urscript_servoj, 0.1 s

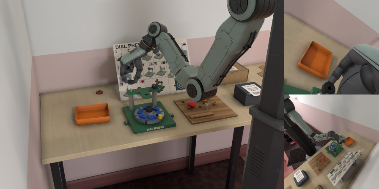R joints -1 22 102 32 -100 -47, 639 124 956, 1 1 -100, 50 86 1, 11, tips 19 36 148, 21 78 149, 8 54 76, -13 52 67. Torso joints 678. Base. Camera -532 768 1588, 76 -46 -47, -52 -85 -1
servoj([-0.0126, 0.3854, 1.7821, 0.5576, -1.7426, -0.8180])
rq_move(231)
set_thumb([0.019, 0.036, 0.148])
set_index([0.021, 0.078, 0.149])
set_middle([0.008, 0.054, 0.076])
set_ring([-0.013, 0.052, 0.067])
set_torso([0.678])
set_base([0.000, 0.000, 0.0000])

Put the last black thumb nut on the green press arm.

servoj([-0.0136, 0.3916, 1.7752, 0.5548, -1.7523, -0.8137])
rq_move(255)
set_thumb([0.021, 0.050, 0.145])
set_index([0.022, 0.066, 0.147])
set_middle([0.008, 0.053, 0.077])
set_base([0.000, 0.000, 0.0003])
